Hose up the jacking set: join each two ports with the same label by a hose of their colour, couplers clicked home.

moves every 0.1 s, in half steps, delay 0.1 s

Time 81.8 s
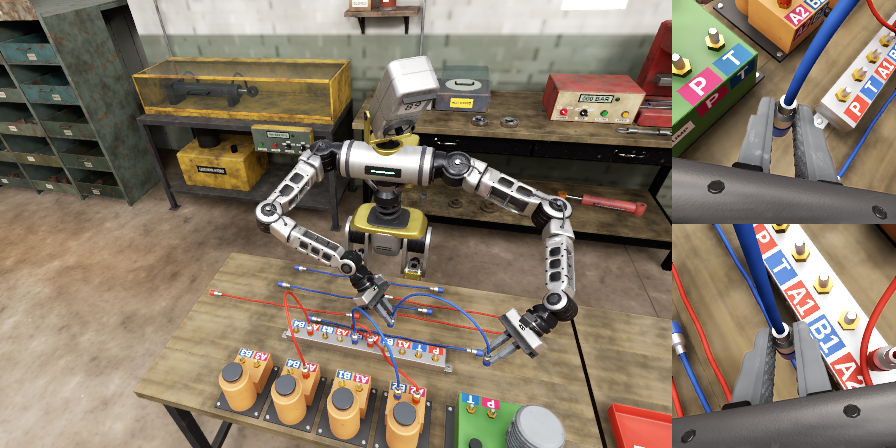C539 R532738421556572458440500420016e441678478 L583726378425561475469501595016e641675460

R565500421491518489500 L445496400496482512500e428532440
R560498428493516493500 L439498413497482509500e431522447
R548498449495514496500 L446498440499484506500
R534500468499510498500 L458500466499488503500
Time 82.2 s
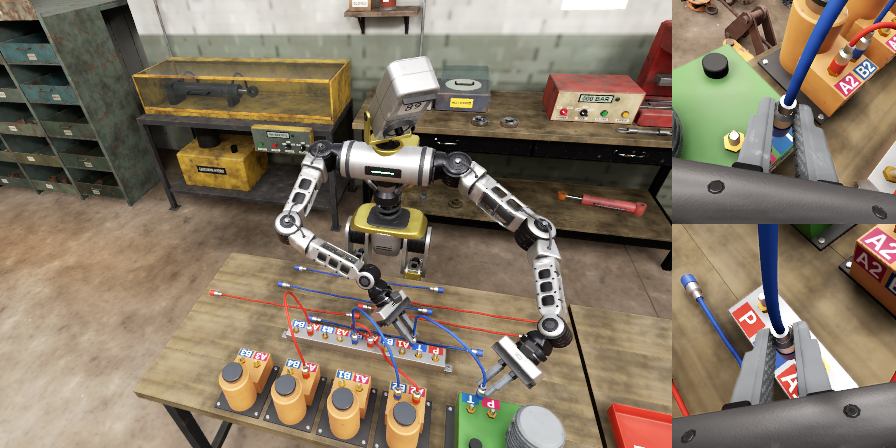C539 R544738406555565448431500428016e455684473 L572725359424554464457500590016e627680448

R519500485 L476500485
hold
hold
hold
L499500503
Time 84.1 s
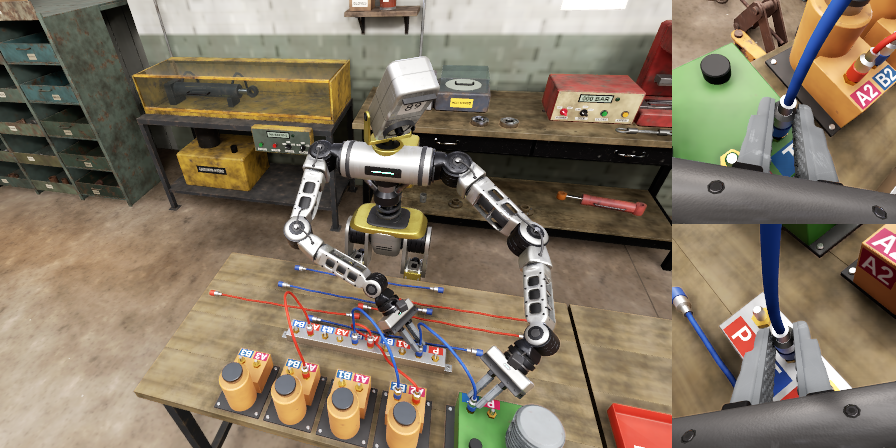C539 R547743404555563446429500429016e460689474 L569730357428559464455500589016e623681446

R499536503502500503500 L502534503502500496500
R498550504506500506500 L504546502504500495500
R496564505510500508500 L504560502506500491500
R495568503 L504564502
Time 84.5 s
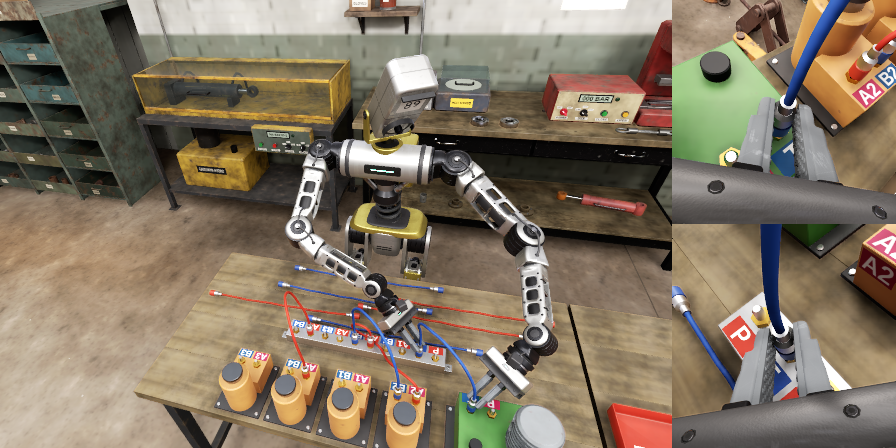C539 R547744404555562444430499429016e461690474 L569731358428558462454501589016e621683446

R498564504 L504562502
R498542501509502506500e508502497 L501538502507502493500
R500520500507502503500 L499516498505502497500
R500514500 L497510499
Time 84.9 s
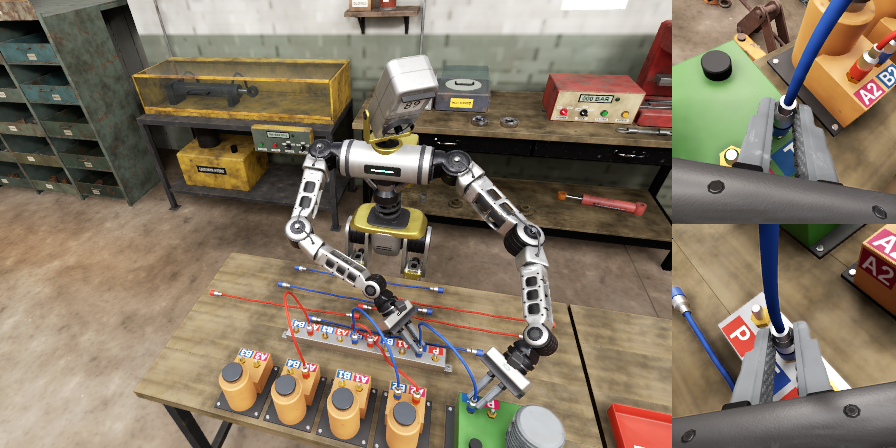C539 R547744404556561444430499429016e460690474 L569731358427557462454501589016e623683447

R500510500 L499506498503502498500
hold
hold
hold
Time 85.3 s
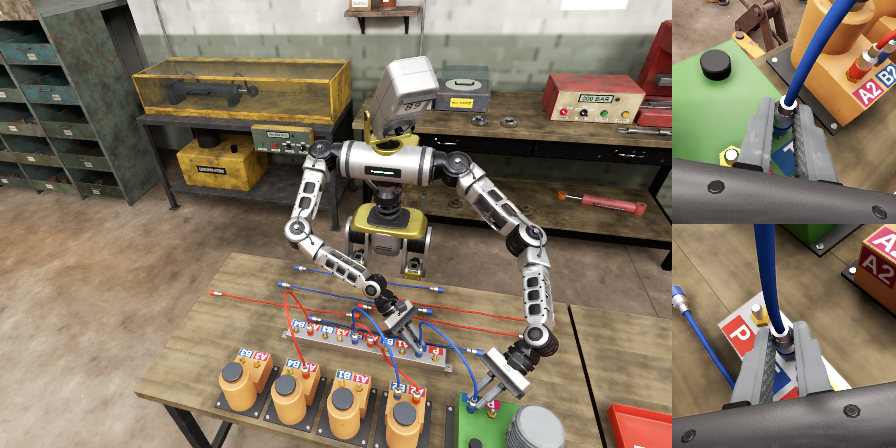C539 R547744404556562445430500429016e460690474 L569732358427558463454500589016e623683447

R500506500503502501513 L500504500502500499513
R500502500 L500500500
hold
R500498500501500502500
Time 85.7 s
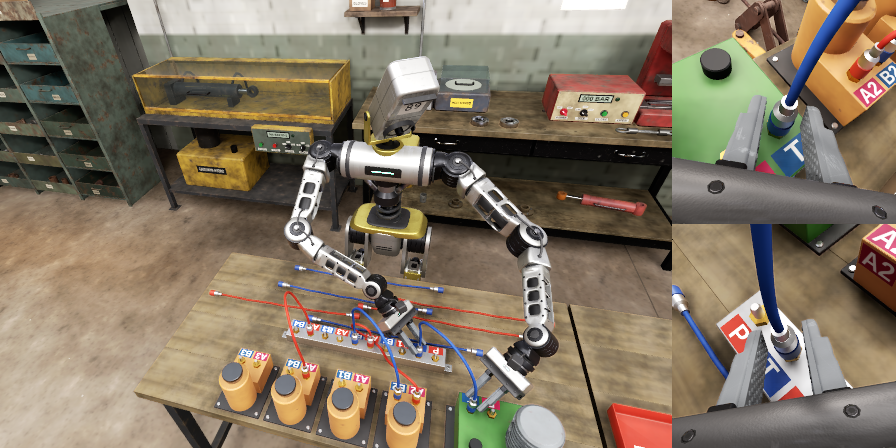C539 R547744404555563445429500429029e460690474 L569731358428558463454500589029e623682447

R500500500
hold
hold
hold
R488494515501500502500 L522492514502502496500
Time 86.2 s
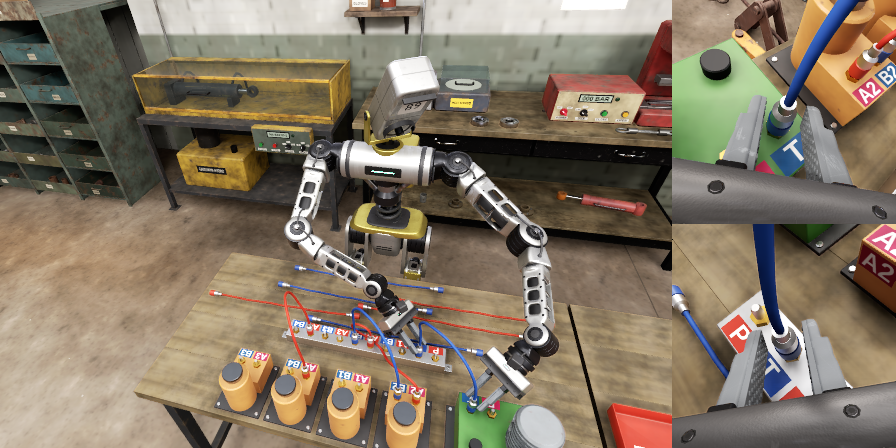C539 R547744404555563445429500429029e460689474 L569731358428558463454500589029e623682447

R474486529505498504500 L543482532507506488500
R461480546508494509500 L566484552509512474500e552454520
R452482558516492516500 L578494570516520463500e552444523
R447486569523488523500 L585504580518522454500
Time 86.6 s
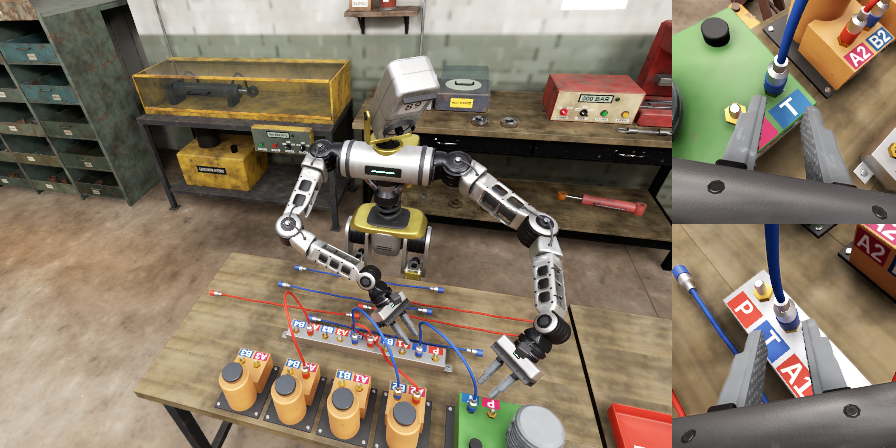C539 R540741412553568450431500427029e453686475 L580729366434570471460501592029e631677450

R449490575527486530500 L582512582519524449500
R452496576529484536500 L577516583517526446500
R452500576531482539500 L575520582515526444500
R455504573533480543500e512444482 L573524581512526442500
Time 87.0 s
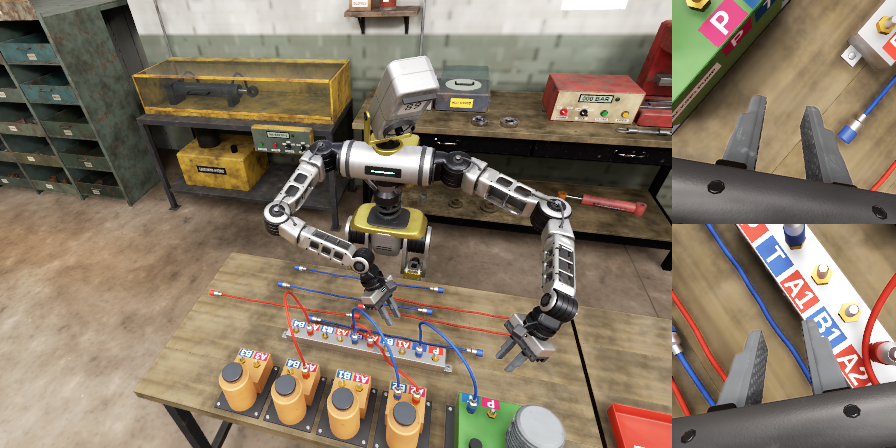C539 R528739429536589473440499420029e445671474 L599732386467594493480500598029e641667457

R459508571533480545500 L572526579509526441500
R461512567531480547500 L572528579506526441500
R461518564530478548500 L571532578504528437500
R462524559527478552500 L569536574501528437500
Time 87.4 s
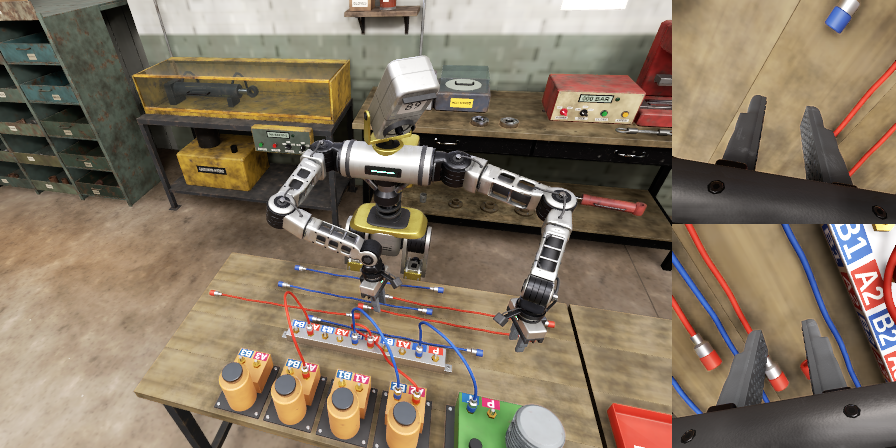C539 R519742444505600498454500411029e452664469 L615738404512599499500501600029e646664463

R466528554526480553500 L567540571497528437500
R472532545521482549500 L562544564492528438500
R477532537516484542500 L555544557490526442500
R483526526512488533500 L538536539492520455500
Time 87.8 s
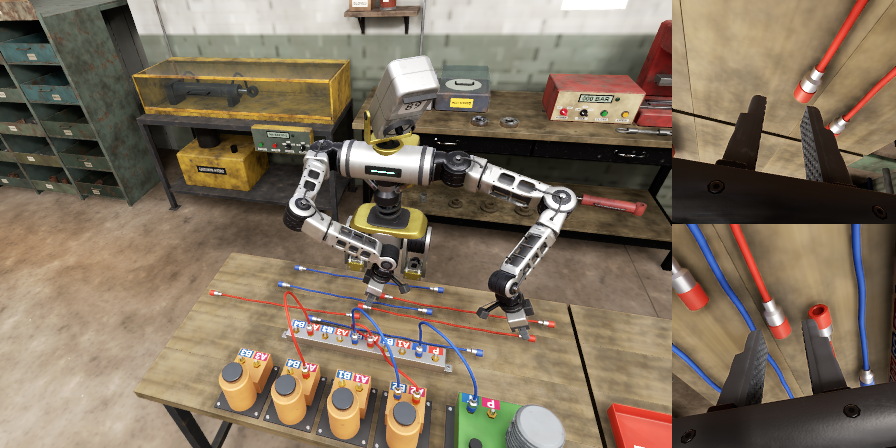C539 R512748454468594511467500406029e467665465 L628747418554584489521500598029e647667466

R490520514508490523500 L523526523492514470500
R496512508 L511514509496508483500
hold
R500500500500500500500 L500500500
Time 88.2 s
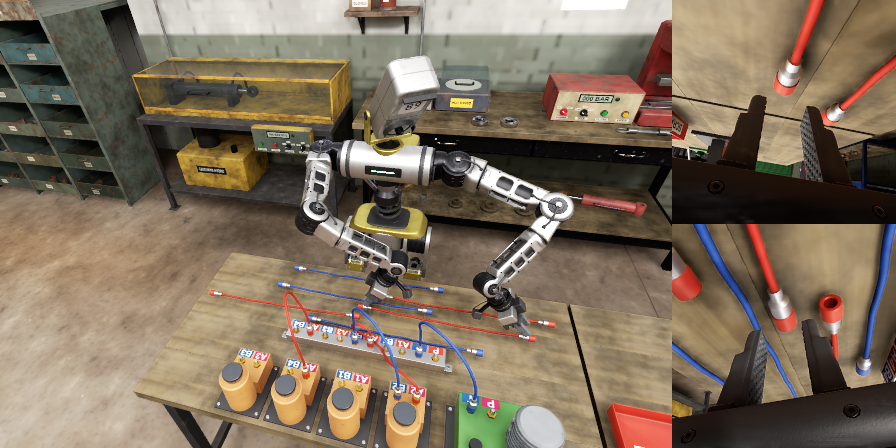C539 R511751456458590513471500404029e472667465 L631750421564574482527500596029e646670465

hold
R500504500501500504500 L500504500
R497522499507498524500 L501520502499500498500
R500538500513494542500e589564510 L503538501498502497500e483514482
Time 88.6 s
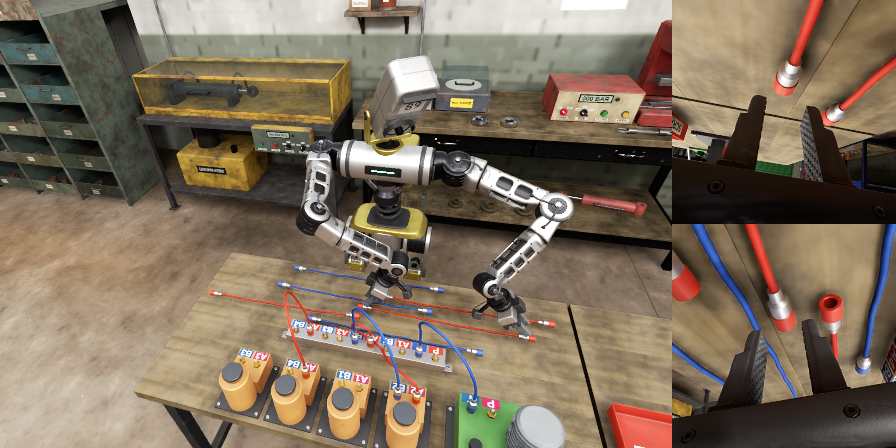C539 R510753456451586515471500404029e477670465 L631752422565574482527500596029e646670464

R503538501511494534500e573564516 L504542499
R501530502505496518500e540548517 L502532499499500498500
R498522501e515532512 L498520501
R501514502499500503471e503522508 L498512501500500500471
